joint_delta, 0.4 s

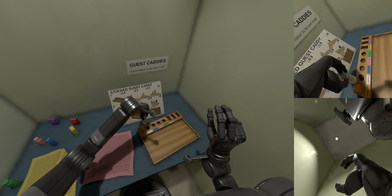R joints -37 12 9 139 13 57 -17, 242 -263 442, 83 -10 55, -52 23 82, 50, tips 15 14 124, 24 79 125, 6 80 125, -10 40 66, -22 39 59. L joints 41 7 -49 101 22 -87 26, 455 -54 172, -1 0 -100, -86 51 1, 16, tips 15 -30 124, 24 -61 125, 6 -60 125, -10 -43 56, -22 -42 51. Torso joints 390. Base. Head -9 43. Camera 72 -14 688, 73 -11 -68, -15 -99 0

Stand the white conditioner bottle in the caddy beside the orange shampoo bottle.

Rt500500500i500500499r500500500l500500500 L463478463432455586499485t501489497i499507498m500505498r499500500l501501501 B500500500
